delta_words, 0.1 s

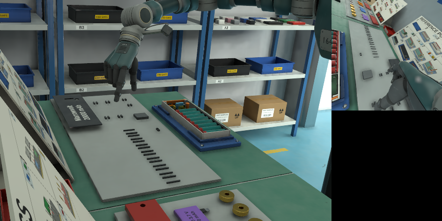R -88 352 1075, 4 100 -1, -36 0 -93, 66, tips 15 -9 124, 15 101 125, 6 43 74, -10 40 66, -22 39 60. Base. Camera 419, 3 35 94, 100 -7 0

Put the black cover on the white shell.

R left 52 up 1 near 17 tipaway 1 cw 17 tipleft 1 open 1t500500500i500500500m500500500r500500500l500500500 B500500500
